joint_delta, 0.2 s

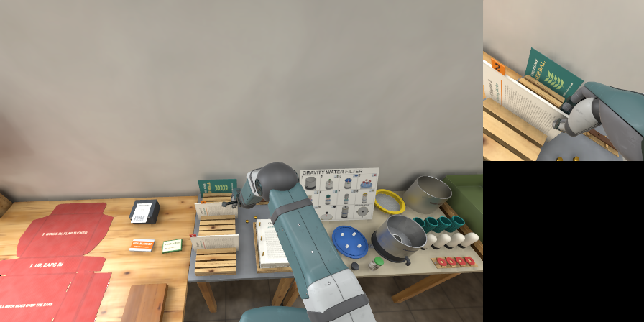R joints -27 69 86 -14 21, 616 315 136, -4 22 -97, 98 18 0, 2, tips 15 36 125, 21 53 126, 4 54 125. Torso joints 873. Base. Camera 21 185 1028, 71 11 -70, 15 -99 0

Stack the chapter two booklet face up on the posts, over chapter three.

R500500500500500498t501512496i500495497m500496498 B500500500
